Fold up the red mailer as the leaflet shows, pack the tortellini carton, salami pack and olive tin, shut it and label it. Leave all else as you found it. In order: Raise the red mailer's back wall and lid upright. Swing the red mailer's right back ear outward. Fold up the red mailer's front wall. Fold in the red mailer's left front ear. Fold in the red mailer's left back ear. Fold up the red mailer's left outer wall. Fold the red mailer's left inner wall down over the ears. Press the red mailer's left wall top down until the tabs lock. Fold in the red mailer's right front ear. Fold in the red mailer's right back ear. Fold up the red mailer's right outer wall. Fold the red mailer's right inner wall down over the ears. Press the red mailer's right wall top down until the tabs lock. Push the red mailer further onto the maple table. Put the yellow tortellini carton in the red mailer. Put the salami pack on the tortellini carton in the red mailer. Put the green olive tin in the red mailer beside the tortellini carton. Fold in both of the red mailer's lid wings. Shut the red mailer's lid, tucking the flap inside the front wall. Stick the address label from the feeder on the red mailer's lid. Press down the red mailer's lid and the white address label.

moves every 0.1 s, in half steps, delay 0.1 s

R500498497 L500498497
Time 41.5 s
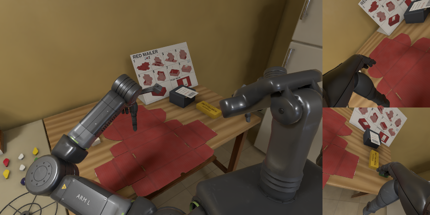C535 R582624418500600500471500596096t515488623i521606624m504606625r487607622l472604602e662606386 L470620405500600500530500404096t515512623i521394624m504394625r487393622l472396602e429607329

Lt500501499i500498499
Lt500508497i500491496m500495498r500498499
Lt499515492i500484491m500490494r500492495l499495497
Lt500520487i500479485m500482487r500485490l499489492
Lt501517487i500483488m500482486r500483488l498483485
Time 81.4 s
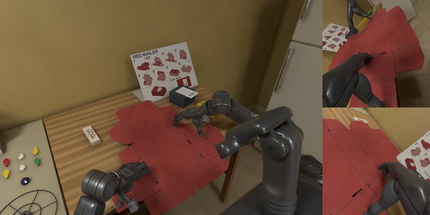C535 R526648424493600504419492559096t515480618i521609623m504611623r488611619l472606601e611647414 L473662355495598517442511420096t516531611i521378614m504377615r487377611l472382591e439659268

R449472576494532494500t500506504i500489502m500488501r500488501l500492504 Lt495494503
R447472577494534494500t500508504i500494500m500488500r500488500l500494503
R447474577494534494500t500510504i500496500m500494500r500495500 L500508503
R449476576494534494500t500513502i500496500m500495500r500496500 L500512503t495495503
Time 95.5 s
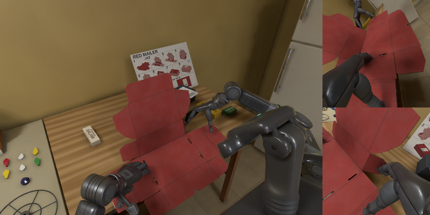C535 R541651427484591462410502543096t515486622i520606624m504607625r487608621l472603603e635637412 L474662355497598522442516420096t514532610i521377614m504377614r487376611l472382591e440659264

R463500508493464499500 Lt505498503
R463500503494464500500 Lt505499502
R462500496496468499500i502504498
R466498491497476497500i502506497
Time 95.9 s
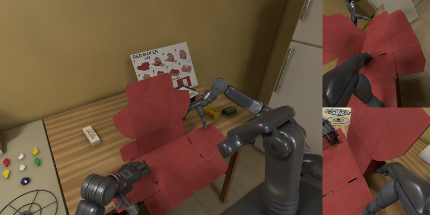C535 R534651429495589454402504518096t515486622i520603625m504607625r487608621l472603603e621637415 L474662356497598522442516420096t515533610i521377614m504377614r487376611l472382591e440659265

R480500494499488499500 Lm497504503
R493500499i501507496
Ri501507496
Ri501507496 Lm497504502
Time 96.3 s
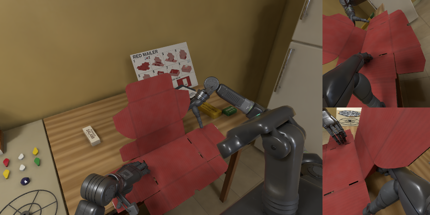C535 R531651428500588453401505510096t515487622i521605624m504607625r487608621l472603603e617637415 L474662355497598522441516420096t515533610i521377614m504377615r487376611l472382591e440659265

Ri501508496
Ri501508495
R497500497i501508495
Ri501508495
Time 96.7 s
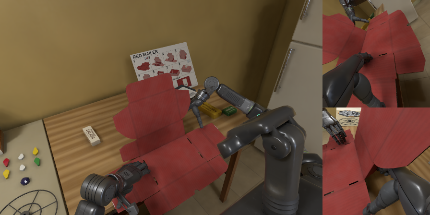C535 R531650428499588453401505510096t515487622i522608623m504607625r487608621l472603603e617637415 L474662355497598522441516421096t515533610i521377614m504377615r487376611l472382591e440659265

Ri500508495 Lm497504501
Ri500507495
Ri500506496
Ri501505496
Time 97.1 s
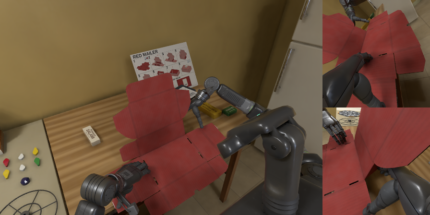C535 R531651428499588453401505510096t515486622i521613621m504607625r487608621l472603603e617637415 L474662355497598522441516421096t515533610i521377614m504377614r487376611l472382591e440659265

R497500500i501504496 Lt504498502
R497508500501502504500i501504497 L494530500501500493500
R499516501501506510500 L494528503497500497500
R500520500503508514500i501500500 L496526504496500499500t504498501
R500518500503508514500i501496502 L497522503496500499500m498505503
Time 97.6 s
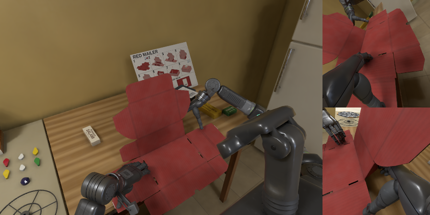C535 R531653428494588454401500513096t515486622i521616619m504607625r487608621l472603603e621641415 L474662355494598518441511420096t516532611i521377614m503377614r487376611l472382591e439659268

R501518499504506513500i500495503 L497520500494498500500
R501518499504508513500i500494503 L497516500494498500500t502498502
R501520499504508516500i499495503e537518489 L497514500493500501500t502499501m499504502
R501520499503508514500t500504501i499499500 L499512499493500501500
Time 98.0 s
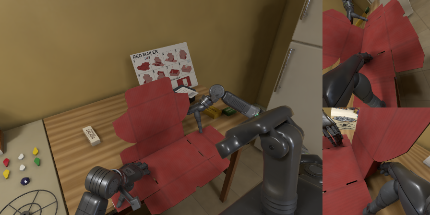C535 R531657429482589457402489518096t515486622i522610622m504607625r487608621l472604603e628645412 L473663356491599512441505420096t516532611i521377614m503378615r487376611l472382591e438658273

R501514499501504510500t500501500i500498501 L499510499496498501500t501499501
Lt500498501
Lm500504502
Ri500499501 Lt500499500
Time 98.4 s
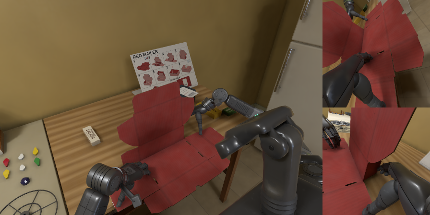C535 R531658429477588459403484520096t515485622i521608623m504607625r487608621l472604602e630645412 L473663356490599510441502419096t516532611i521377614m503377615r487376611l472382591e438658273

R500512497 L499508499497500500500i501501500
Rt499503501 L499498499m500503502
L499486499t499500500
L504476504
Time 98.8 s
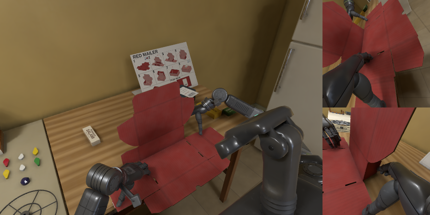C535 R531658429477588458403484520096t516485622i521607624m504607625r487608621l472604602e630645412 L473662356490599510441502420096t516532611i521378614m503378615r487376611l472382591e438658274

Rt498504501 L513468510500504500500t499499502m501499500
R501510496500502503500t498505502 L521474521499508499500t500498503m501497499
L527482530499510499500t500498502m501497498
L531488534501510499500i499499500
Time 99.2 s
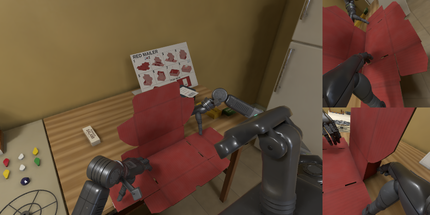C535 R531658429477588459403485521096t516485622i521607624m504607625r487608621l472604602e631645412 L476657359491599509438502422096t515530613i522378614m504378616r487376611l472382591e438656284

Rt498505501 L531490534501510499500t500499500
L532490533500510497500
L531490534500510497500
R500512497t498505502 L531492534501512499500
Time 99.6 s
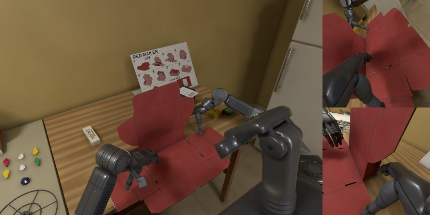C535 R531658429477588459403485521096t516485622i521607624m504607625r487608621l472604602e631645412 L483655367493599510432503427096t515529613i521377614m504377615r487376611l472382591e440656295

L531490534501512499500
Rt497506502 L531490534501510499500
L531490534501510499500
L531492534500510497500
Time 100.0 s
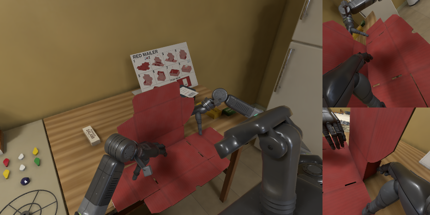C535 R531658429477588459403485521096t516486622i521607624m504607625r487608621l472604602e631645412 L489653373495599511427504432096t515529613i521377614m504377615r487376611l472382591e443655303

L531492534500510497500
Rt496506501 L525498528501510499500
L520506520501508499500
L511518511
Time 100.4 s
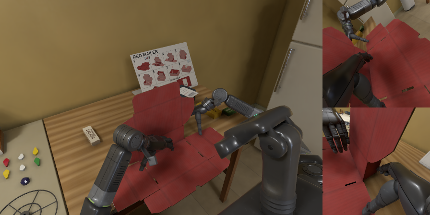C535 R531658429477588459403485521096t516486622i521607624m504607625r487608621l472604602e631645412 L495652381497599511421505438096t515529613i521377614m504377615r487376611l472382591e447655313

L504524504
Rt495506502 L500524500
L500522500
L501520499
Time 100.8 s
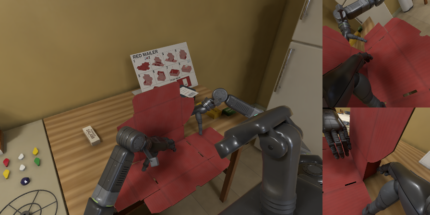C535 R531658429477588459403485521096t516486622i521607624m504607625r487608621l472604602e631645412 L497657383498599511421505439096t515529613i521377614m504377615r487376611l472382591e447658312

R501508496 L501518499
R510496499501502499500 L500510497
R521480502501506493500t495506501
R551468503504516490500
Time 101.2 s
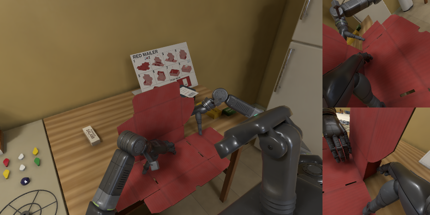C535 R533657429479589459403487522096t513491624i521607624m504607625r487608621l472604602e632644412 L497661383498599511421505439096t515529613i521377614m504377615r487376611l472382591e447660310

R582464498509526489500t502497499
R599468484517526492500t504494499 L501498499
R595472465524518493500
R587472448528510495500
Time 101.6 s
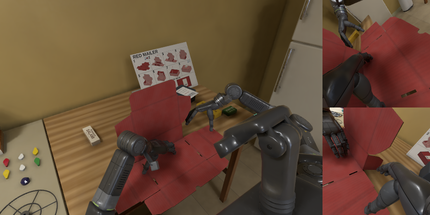C535 R550651428479593471408491537096t514488623i521607624m504607625r487608621l472605602e651638404 L497660383498599512421505439096t515529613i521377614m504377615r487376611l472382591e447660311

R575470440533504496500
R547480456523500497500
R516492482
hold
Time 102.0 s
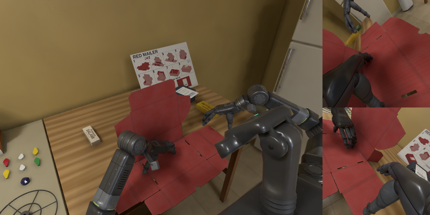C535 R563646419481598490409486538096t515487623i521607624m504607625r487608621l472605602e664633396 L497660383498599512421505439096t515529613i521377614m504377615r487376611l472382591e448660311

L499500499
hold
hold
R501496496
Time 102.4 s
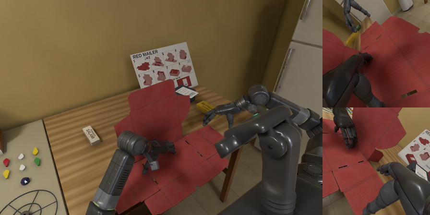C535 R563646419481598489408486538096t515487623i521607624m504607625r487608621l472605602e664633396 L497661383498599511421505439096t515529613i521377614m504377615r487376611l472382591e448660311

R501496496 L499498496
R501496496
hold
L500500497
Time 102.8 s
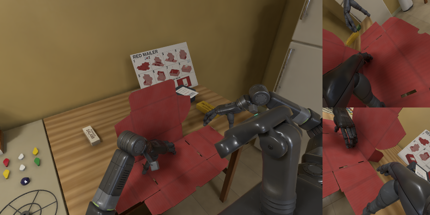C535 R563646419481598489408486537096t515487623i521607624m504607625r487608621l472605602e664633396 L497660382498599511421505439096t515529613i521377614m504377615r487376611l472382591e447660310

hold
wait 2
Re501490499
R500500497 L499500499
Re503490494 Le504496490
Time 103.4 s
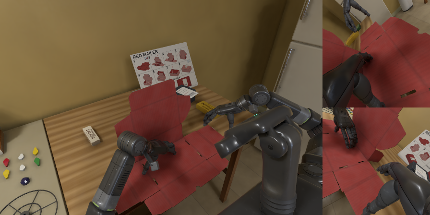C535 R563646419481598489408486537096t515487623i521607624m504607625r487608621l472605602e664633396 L497661382498599511421505439096t515529613i521377614m504377615r487376611l472382591e447660310

Re503488494 Le506492486
R499498499e504482493 L500500497e507488484
Re504482493 Le509488483
Re503478492 Le510484482
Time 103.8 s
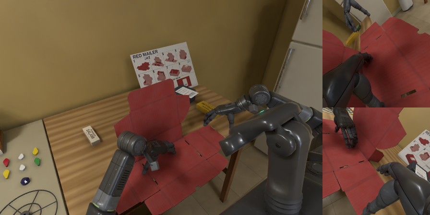C535 R564646419481598489408486537096t515487623i521607624m504607625r487608621l472605602e665628394 L497661382498599511421505439096t515529613i521377614m504377615r487376611l472382591e449657307

Re504474490 Le510482479
Re504472490 Le511480477
Re506470489 Le511476477
Re504468490 Le513474476
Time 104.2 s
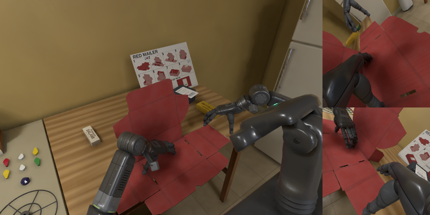C535 R563646419481598489408486537096t515487623i521607624m504607625r487608621l472605602e666622391 L497661382498599511421505439096t515529613i521377614m504377615r487376611l472382591e451652303

Re503466489 Le514474477
Re503466489 Le514472477
Re503466489 Le516472479
Re501466490 Le516472479
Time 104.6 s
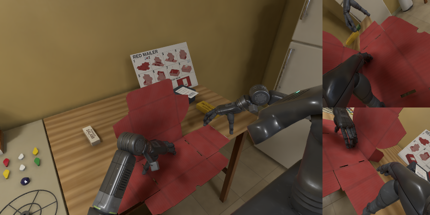C535 R563646419481598489408486537096t515487623i521607624m504607625r487608621l472605602e667615389 L497661382498599511421505439096t515529613i521377614m504377615r487376611l472382591e454646298

Re501468490 Le516470479
Re500468492 Le516470482
Re500466492 Le516470482
Re499468493 Le514470483
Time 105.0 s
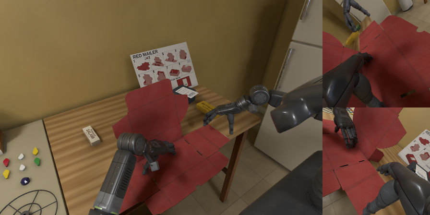C535 R563646419481598489408486537096t515487623i521607624m504607625r487608621l472605602e667607387 L497661382498599511421505439096t515529613i521377614m504377615r487376611l472382591e458639294

Re499470493 Le514470486
Re499470493 Le514470486
Re499468493 L500498497e514470486
Re497470494 Le514470489
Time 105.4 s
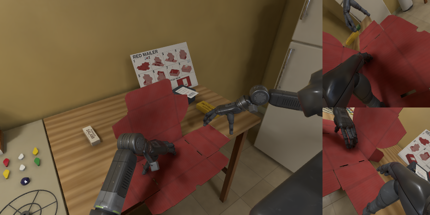C535 R564646419481598489408486537096t515487623i521607624m504607625r487608621l472605602e667601386 L497661382498599511421505439096t515529613i521377614m504377615r487376611l472382591e461632292

Re497472494 L500498497e514470489
R500496497e497470494 Le513468490
Re496470496 Le513470490
Re496472496 Le514472492
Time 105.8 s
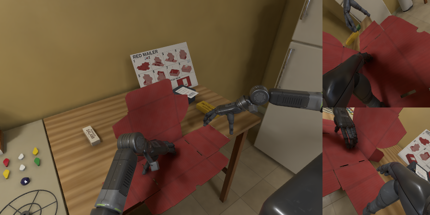C535 R564646419481598489408486538096t515487623i521607624m504607625r487608621l472605602e666595385 L497661382498599511421505439096t515529613i521377614m504377615r487376611l472382591e464626290

Re496472496 L500498497e514470492
Re496474496 Le511472494
Re496480499 Le510478496
Re497484497 Le507484496
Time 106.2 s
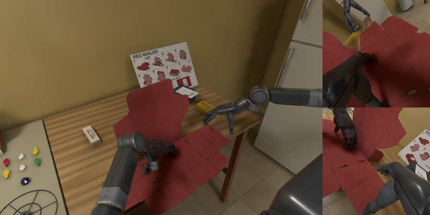C535 R564646419481598489408486537096t515487623i521607624m504607625r487608621l472605602e665589384 L497661382498599511421505439096t515529613i521377614m504377615r487376611l472382591e466620289

R500494497e499486499 Le506486497
Re499488499 L500496497e506488497
Le504490499
hold
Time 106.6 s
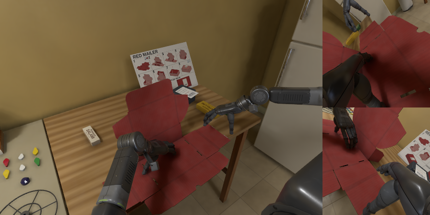C535 R564646419481598489408486537096t515487623i521607624m504607625r487608621l472605602e664587384 L497661382498599511421505439096t515529613i521377614m504377615r487376611l472382591e468617288

hold
hold
hold
hold
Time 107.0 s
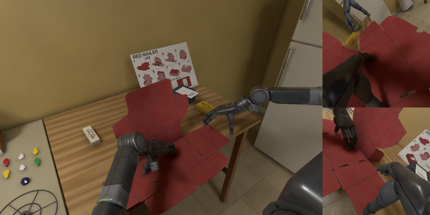C535 R564646419481598489408486537096t515487623i521607624m504607625r487608621l472605602e664587384 L497661382498599511421505439096t515529613i521377614m504377615r487376611l472382591e468617288

hold
hold
Lt501501500
hold
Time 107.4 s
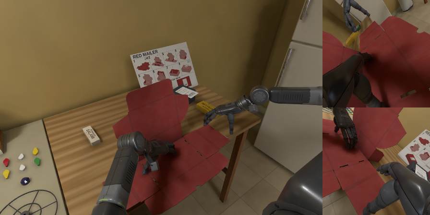C535 R564646419481598489408486537096t515487623i521607624m504607625r487608621l472605602e664587384 L497661382498599511421505439096t515529613i521377614m504377615r487376611l472382591e468617288

hold
Lt500500499
hold
Lt500499500
